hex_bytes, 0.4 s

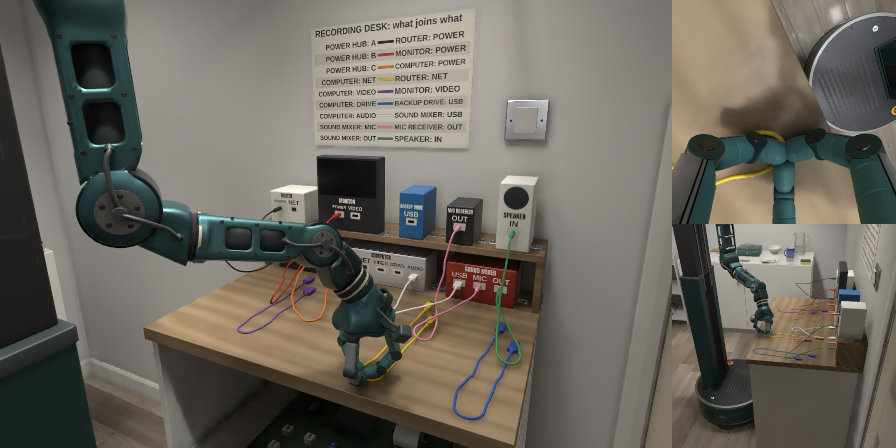R 36 428 623, 0 100 0, -100 0 -7, 0, tips 0 -6 138, 7 4 139, -9 5 137. Base. Camera 430, -1 26 97, 100 2 0

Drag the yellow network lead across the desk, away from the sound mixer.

7E09D07FA7F9801B03F8A80087078A75179674A8AF79775C800800800
